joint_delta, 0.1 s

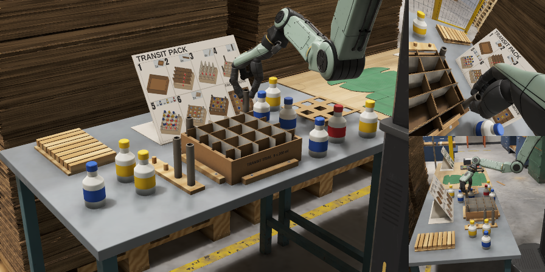R joints 18 17 83 30 -77 -55, 643 -64 157, 2 0 -100, 80 59 1, 12, tips 19 40 148, 30 72 150, 8 71 150, -13 52 67. Torso joints 828. Base. Camera -815 994 780, 78 -48 -39, -53 -85 -2

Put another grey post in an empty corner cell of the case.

R500500461505535479488t502513497i499493497m500494497r500500500 B500500500
